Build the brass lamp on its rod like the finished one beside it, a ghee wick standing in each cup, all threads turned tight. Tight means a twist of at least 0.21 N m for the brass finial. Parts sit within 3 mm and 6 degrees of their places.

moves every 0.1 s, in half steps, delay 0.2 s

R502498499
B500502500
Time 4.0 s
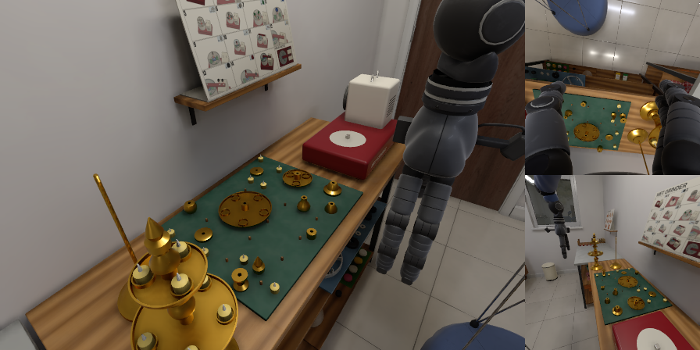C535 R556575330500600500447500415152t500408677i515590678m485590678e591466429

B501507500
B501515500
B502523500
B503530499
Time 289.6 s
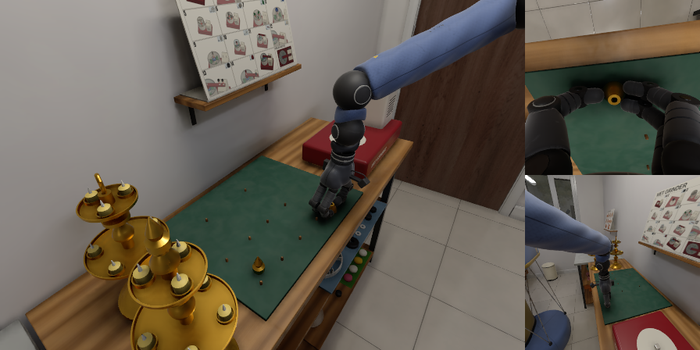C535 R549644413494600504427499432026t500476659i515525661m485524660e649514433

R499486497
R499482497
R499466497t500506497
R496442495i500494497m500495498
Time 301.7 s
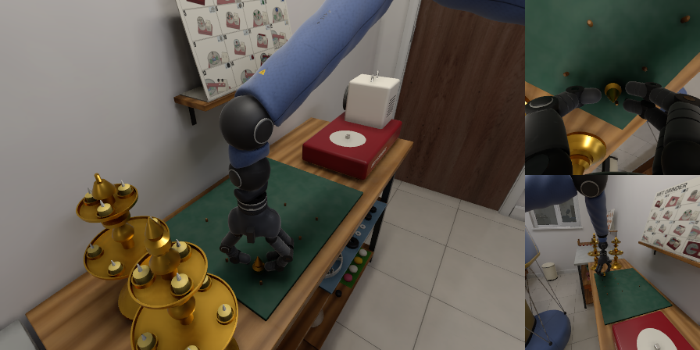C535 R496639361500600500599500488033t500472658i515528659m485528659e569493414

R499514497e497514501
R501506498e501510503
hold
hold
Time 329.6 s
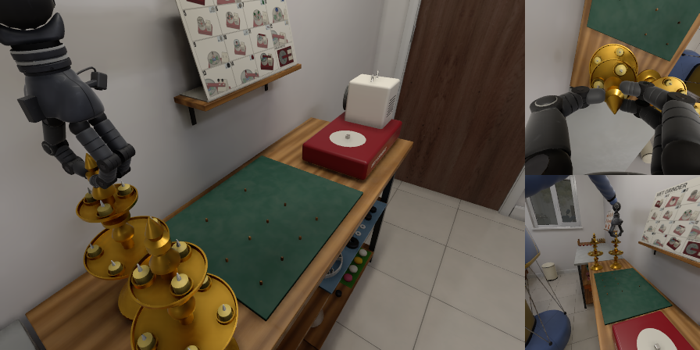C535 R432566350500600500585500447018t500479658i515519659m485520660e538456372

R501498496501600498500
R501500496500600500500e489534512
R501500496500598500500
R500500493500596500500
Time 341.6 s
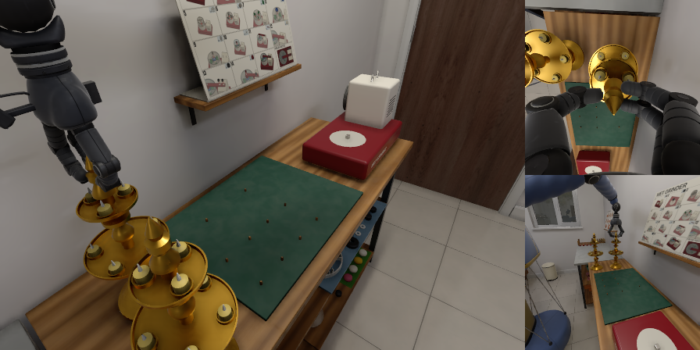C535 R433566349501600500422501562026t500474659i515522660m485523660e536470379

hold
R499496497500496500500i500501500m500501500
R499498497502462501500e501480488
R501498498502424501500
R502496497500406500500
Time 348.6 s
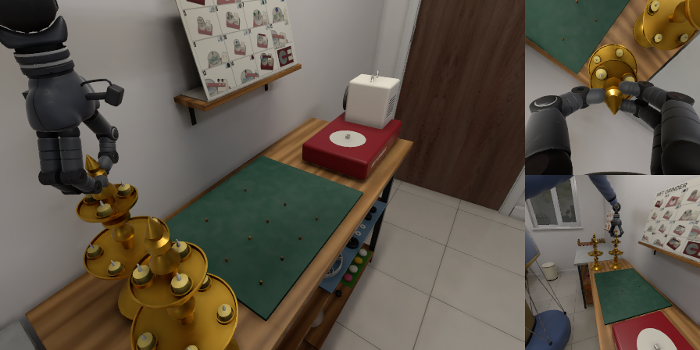C535 R433567350500600500495500400017t500479658i515518659m485519660e538458373

R498496496500536500500e493494488
R498496496500538500500e495490487
R499496494500538500500
R498496496500538500500
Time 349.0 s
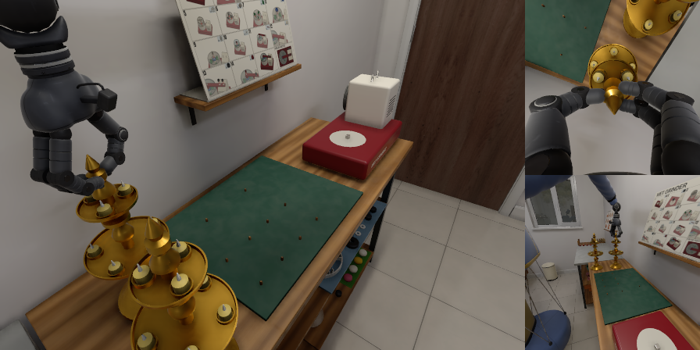C535 R433567350500600500465500406017t500479658i515518659m485518659e538456372

R498496496500538500500
R499496494501538498500e491508496
R499496494501538498500m500490495e492496487
R499496494500538500500e495494489
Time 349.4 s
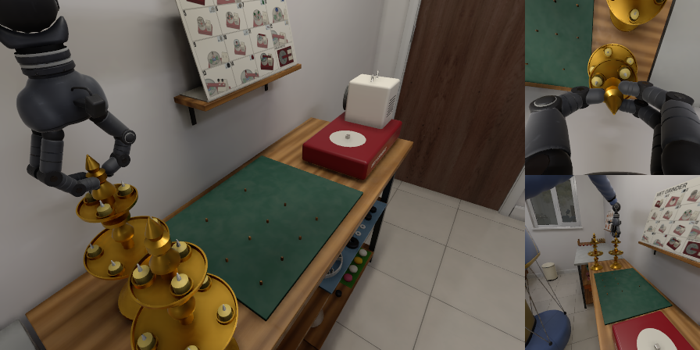C535 R433567350500600500440500420017t500479658i515518659m485518659e538458373

R498496496500534500500
R499496497500524500500
R498496496500516500500
R498496496500514500500
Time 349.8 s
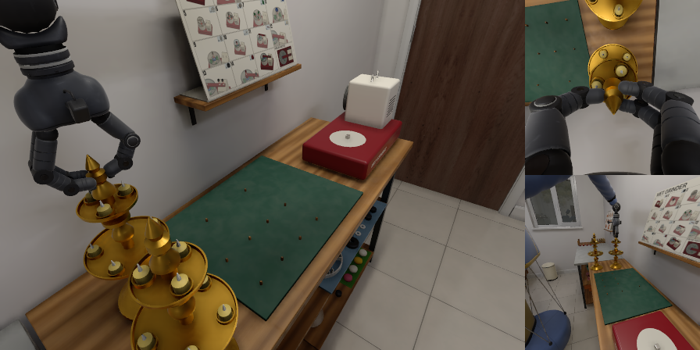C535 R433567350500600500423500436017t500478658i515518659m485518659e538457373

R499496494500514500500
R499496494500514500500
R499496494500514500500
R499496497501514498500e494500491
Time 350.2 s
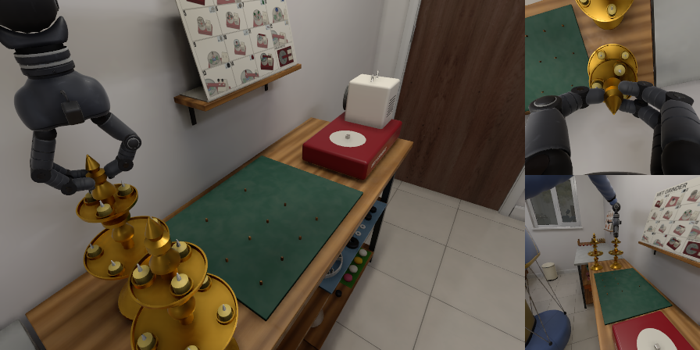C535 R433567350500600500418500442017t500478658i515517659m485518659e538458374

R499496497501514498500
R499496494500514500500e494496491
R498496496500514500500
R499496497500514500500e494498491
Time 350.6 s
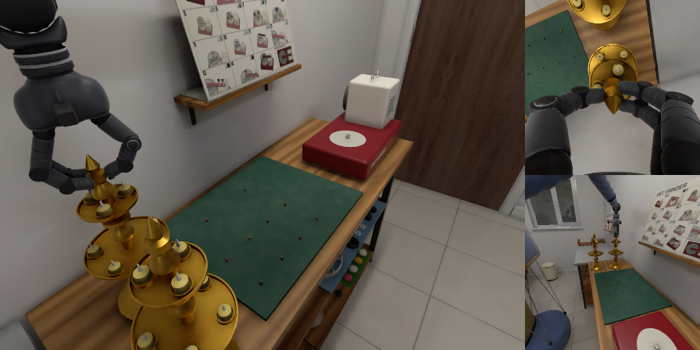C535 R433567350500600500413500451017t500478658i515517659m485518659e538457373

R501496496500514500500
R501496496500514500500
R499496497500514500500
R499496497500514500500
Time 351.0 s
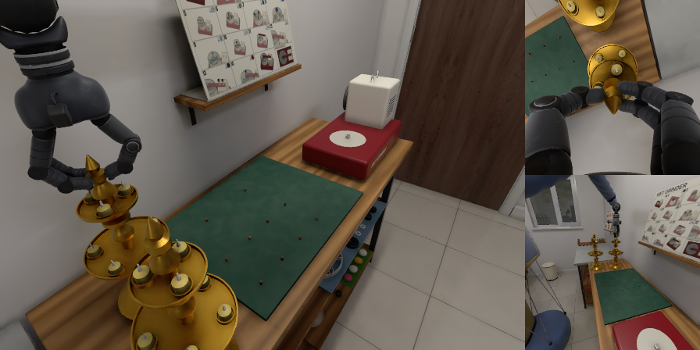C535 R433567350500600500409500459017t500478658i515517659m485518659e538456373

R499496497501514498500
R499496497501514498500
R498496496500514500500
R499496497500514500500
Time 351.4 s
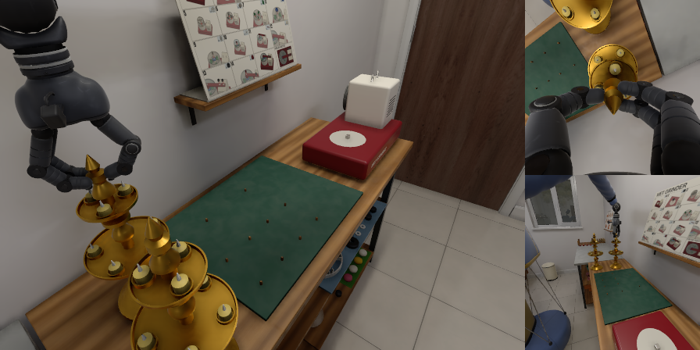C535 R433567349501600500406501467017t500478658i515517659m485518659e538457373

R499496497500514500500
R499496497500514500500e493502496
R501496496500514500500
R501496496500514500500t500513492e494498491
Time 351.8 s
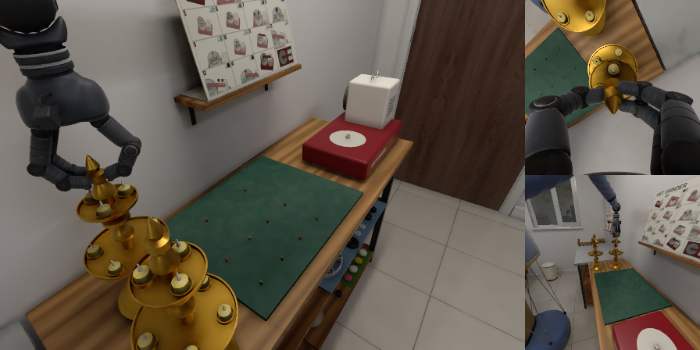C535 R433567349500600500403500476017t500478658i515517659m485518659e538458374

R499496497500514500500
R499496497500514500500e494498491
R502496497500496500500e494506498
hold
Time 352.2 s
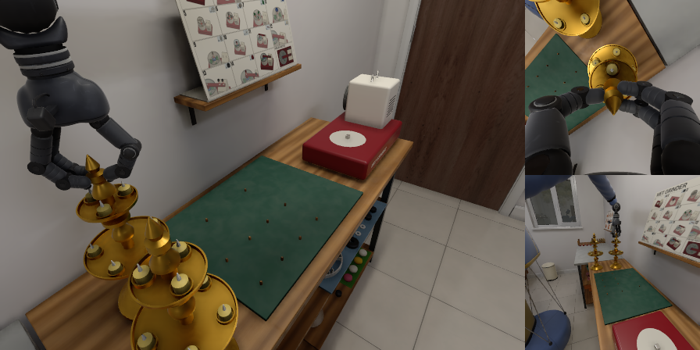C535 R433567349500600500401500486017t500478658i515516659m485518659e538456373

hold
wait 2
Rt500507497i500495498m500495498
Rt500499500i500499500m500499500
Rt500498500i500501500m500501500
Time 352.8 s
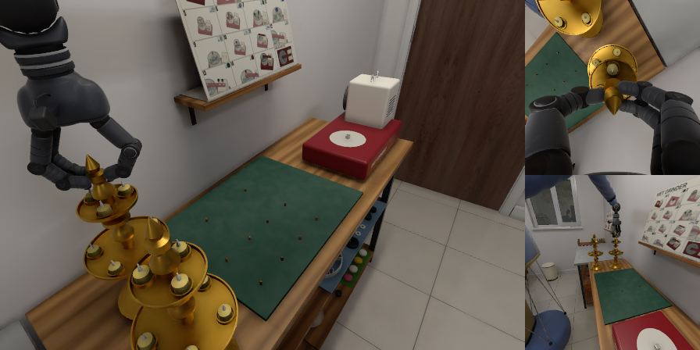C535 R433567349500600500402500481017t500478658i515517659m485519659e539457373

Rt500497500i500503500m500502500
Rt500497499i500504499m500503499
Rt500493500i500510500m500508500
Rt500493500i500512500m500511500
Rt500495501i500509501m500508501
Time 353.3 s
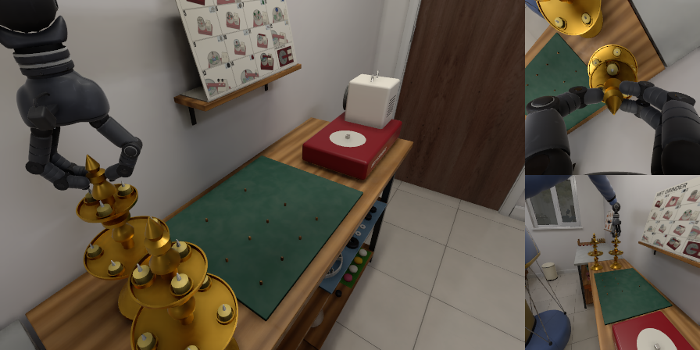C535 R433567349500600500402500482024t500474658i515521659m485522659e539457373

Ri500504500m500504500
Ri500501500
hold
hold
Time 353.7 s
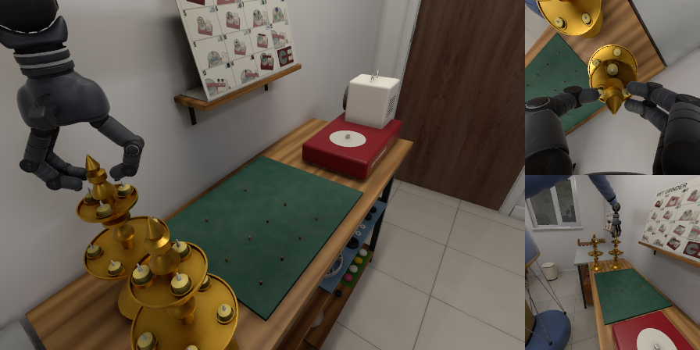C535 R433567349500600500402500482040t500468658i515530660m485531660e538457373

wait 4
R501498496
hold
R502498497
hold
hold
R501476496
R501452496
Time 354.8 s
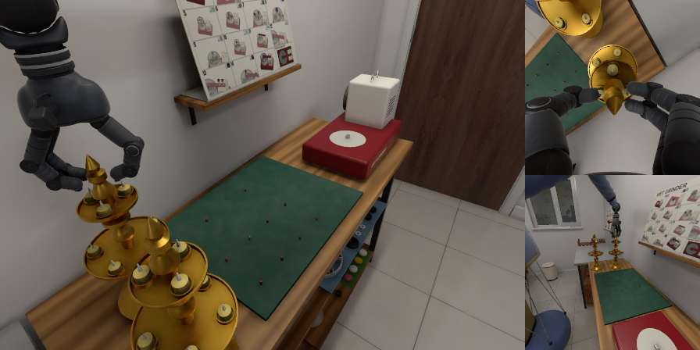C535 R433567349500600500402500482040t500468659i515531660m485531660e539457373

R501432496e507452468
R505422496e513440460
R521420495e522450479
R541432496e532462502
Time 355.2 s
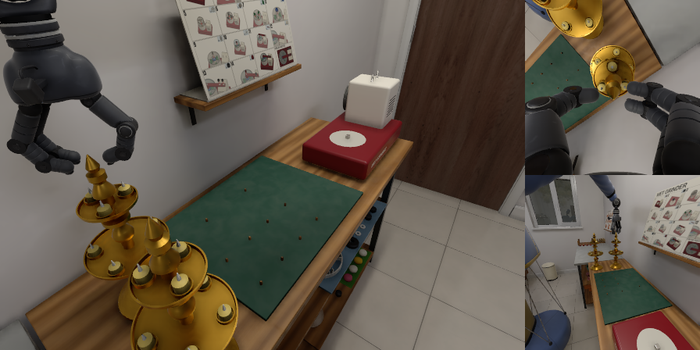C535 R433554349500600500402500482040t500468659i515531660m485531660e542447368

R564450498e550468526
R587470493e563476543
R597480493e568482549
R597478493e573468535
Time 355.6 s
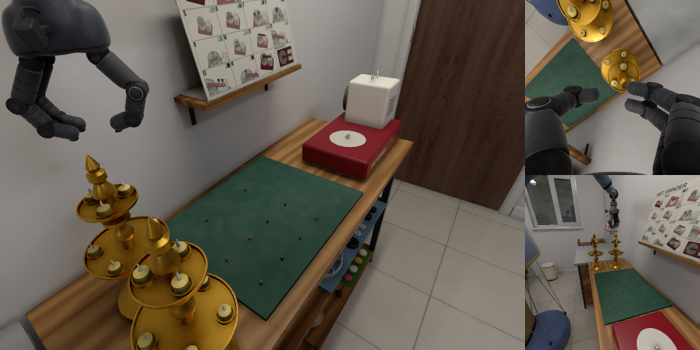C535 R447543349500600500402500482040t500468659i515531660m485531660e554438374

R592480492e571458519
R586482491e565470522
R568486493e548488523
R546490497
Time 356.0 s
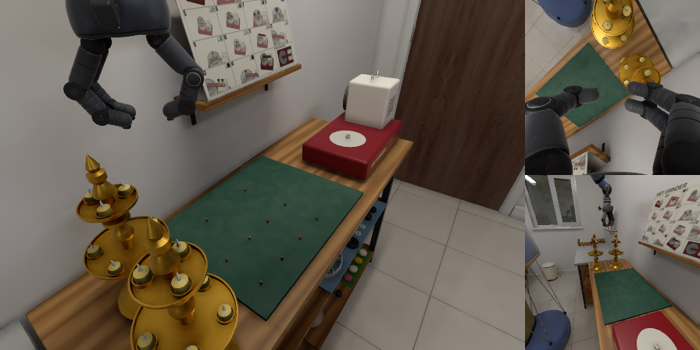C535 R467539348499600500402499482040t500468659i515531660m485531660e571430380

R521496497
hold
R499498494
hold
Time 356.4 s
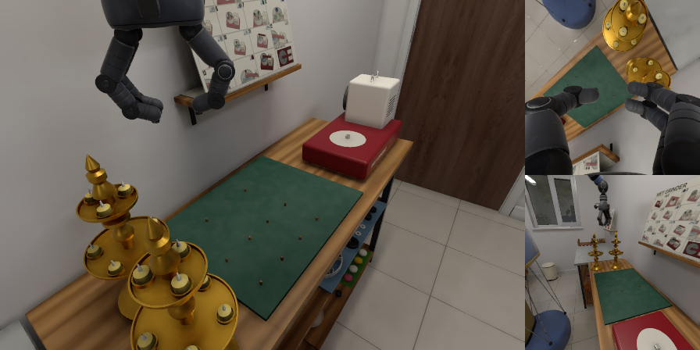C535 R473538348500600500402499482040t500468659i515531660m485531660e576430383

hold
R502496497
R502496497
hold
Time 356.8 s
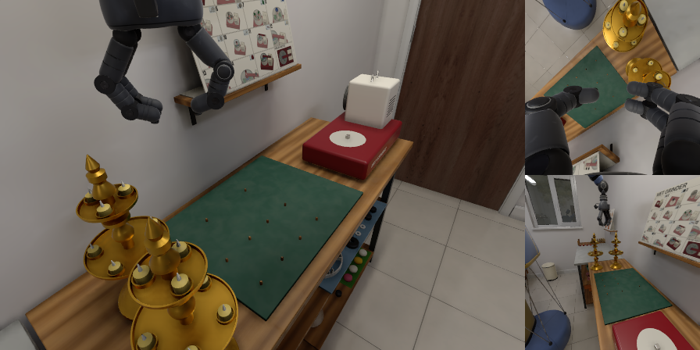C535 R473538348500600500402500482040t500468659i515531660m485531660e576430383

hold
hold
hold
hold
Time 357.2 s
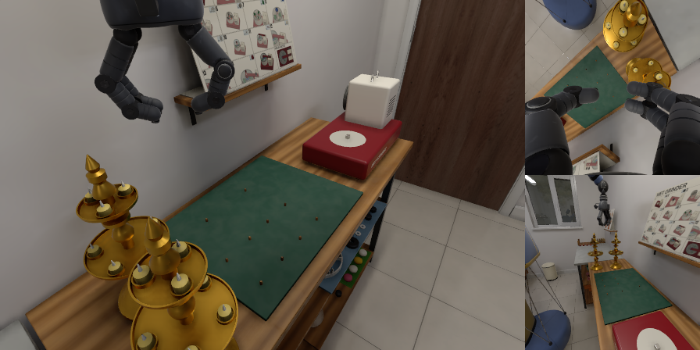C535 R473538348500600500402500482040t500468659i515531660m485531660e576430383

hold
hold
hold
hold
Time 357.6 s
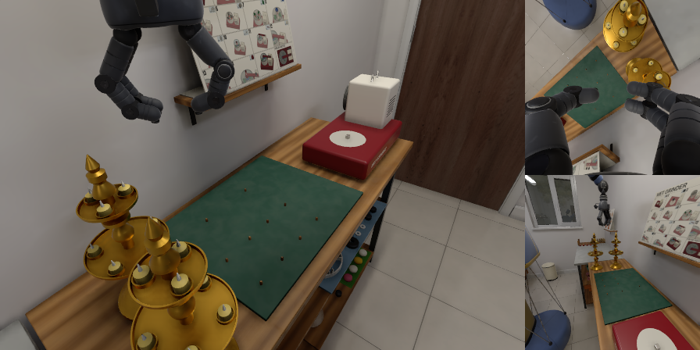C535 R473538348500600500402500482040t500468659i515531660m485531660e576430383

done
